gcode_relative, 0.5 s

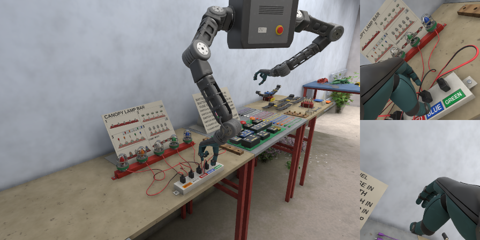R 319 -272 326, 57 10 -82, 80 15 58, 42, tips 15 18 124, 24 75 126, 6 75 125, -10 40 66. L -252 413 71, -4 15 -99, -90 -44 -3, 29, tips 16 -17 124, 15 -76 125, 6 -45 80, -10 -40 67. Base. Camera -1075 802 588, 90 -28 -32, -31 -95 -2

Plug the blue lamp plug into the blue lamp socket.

T1 G91 G1 X0.0 Y0.0 Z0.0 A0.0 B0.0 C0.0 S41.6
T2 G91 G1 X2.1 Y12.0 Z60.9 A0.0 B0.0 C0.0 S27.4
T2 M100 (thumb) -0.8 -1.0 -0.1
T2 M100 (middle) 0.0 2.4 -5.0
